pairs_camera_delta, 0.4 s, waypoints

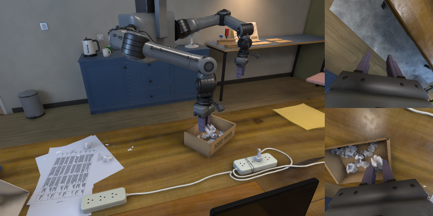R 189 89 930, 6 90 44, -69 35 -63, 23. L 526 -223 1375, 4 89 45, -65 37 -67, 45. Base. Camera 624, -4 -89 -45

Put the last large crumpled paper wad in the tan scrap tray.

R: position x=+48 y=+23 z=+37 rotation rx=+0.7 ry=+0.1 rz=+0.9 grip=-23 | L: position x=+0 y=+0 z=+0 rotation rx=+0.0 ry=+0.0 rz=+0.0 | base forward=+0 left=+0 turn_left=+0.0
